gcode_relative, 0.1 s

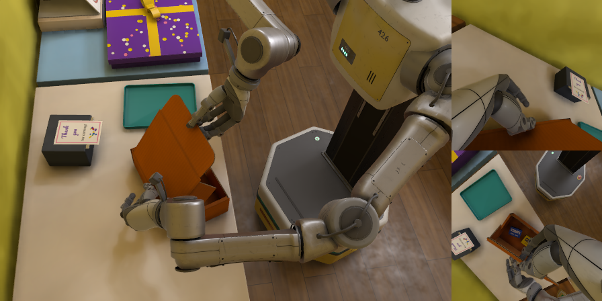R 627 30 247, 90 0 -43, -43 -1 -90, 0, tips 17 43 134, 26 58 135, 6 59 135, -12 57 132. L 780 40 76, -27 -79 -55, -89 -1 46, 14, tips 15 -30 134, 16 -73 135, 7 -47 80, -11 -44 71. Base. Camera 870 545 1016, -30 -46 -84, -88 47 5

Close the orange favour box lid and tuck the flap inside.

T1 G91 G1 X-2.6 Y0.2 Z-4.3 A0.1 B-2.6 C0.2 S0.0
T1 M100 (thumb) -1.0 -0.1 0.0
T2 G91 G1 X-1.2 Y0.2 Z-0.9 A0.0 B0.0 C0.0 S17.4
T2 M100 (thumb) -0.1 1.1 -0.5
